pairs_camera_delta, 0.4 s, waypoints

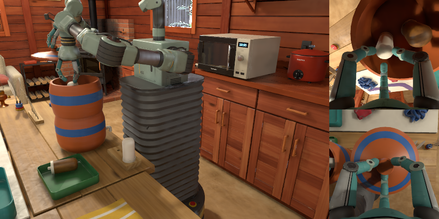R -566 -321 1288, -43 90 -2, -20 -8 98, 28, tips 0 -21 145, 21 13 146, -17 11 145. L -416 -140 1134, -5 91 41, 66 34 -67, 41, tips 0 28 147, 24 -14 147, -25 -15 146. Base. Camera 579, 0 -94 -35

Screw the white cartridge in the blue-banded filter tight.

R: position x=+1 y=-1 z=-1 rotation rx=+0.0 ry=-0.7 rz=-0.2 grip=-15 thumb thumb_x=+0 thumb_y=+23 thumb_z=-12 index index_x=-41 index_y=-21 index_z=-34 middle middle_x=+40 middle_y=-19 middle_z=-36 | L: position x=+0 y=+0 z=-1 rotation rx=+2.3 ry=-45.2 rz=-20.5 grip=+1 thumb thumb_x=+0 thumb_y=+0 thumb_z=-1 index index_x=+0 index_y=+0 index_z=-1 middle middle_x=+0 middle_y=+0 middle_z=+0 | base forward=+0 left=-1 turn_left=+0.0
